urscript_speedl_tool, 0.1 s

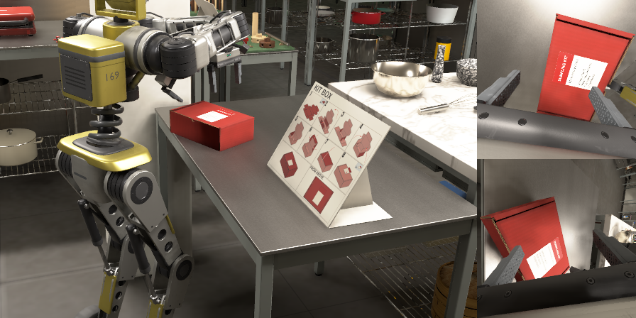R -162 599 2050, 52 65 56, 45 -76 47, 110. L -30 599 2059, 8 100 2, -69 7 -72, 110. Base. Camera 1583, 1 39 92, 100 -2 0

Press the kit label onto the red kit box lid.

speedl(in_tool([0.000, 0.000, 0.000, 0.00, 0.00, 0.00]), a=5) # right
rq_move(0) # right
speedl(in_tool([0.000, 0.000, 0.000, 0.00, 0.00, 0.00]), a=5) # left
rq_move(1) # left
set_base([0.000, 0.000, 0.00])
